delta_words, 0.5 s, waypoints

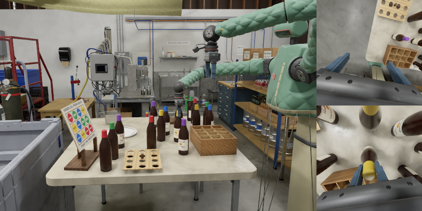R 149 458 1881, 0 100 0, -8 0 100, 33. L 268 121 1347, 0 100 0, -4 0 100, 110. Base. Camera 667, 0 20 98, 100 1 0

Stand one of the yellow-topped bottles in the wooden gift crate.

R right 9 up 69 near 9 tipaway 0 close 32 L left 1 away 1 B500500500
